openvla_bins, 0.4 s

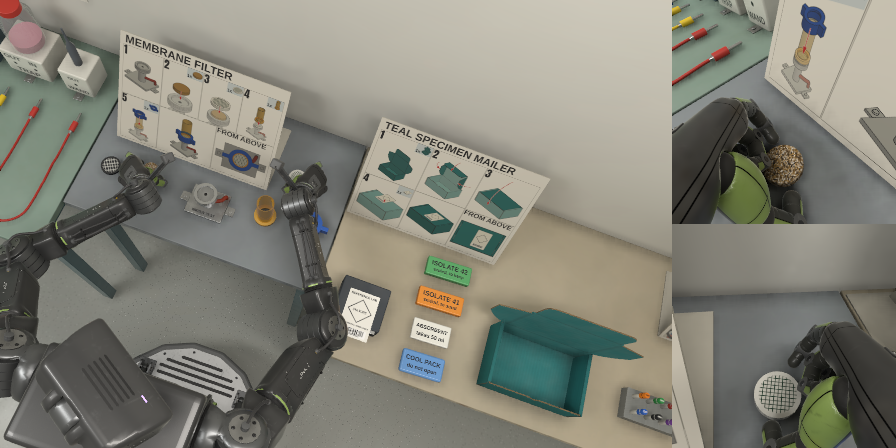R -101 -123 1551, -43 -3 90, 74 -58 33, 38, tips 15 11 114, 14 83 115, 6 43 74, -10 40 66, -22 39 59. L -482 -140 1530, 14 -1 99, 78 62 -11, 32, tips 16 -15 108, 16 -80 109, 6 -44 75, -10 -40 66, -22 -39 59. Base. Camera 1453, 13 -32 -94

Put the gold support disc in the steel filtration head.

124 126 135 128 128 128 101 128 128 128 128 128 128 128 128 128 128 128 128 128 128 128 127 129 132 128 128 128 63 129 123 127 129 134 127 128 128 128 128 128 128 128 128 128 128 128 128
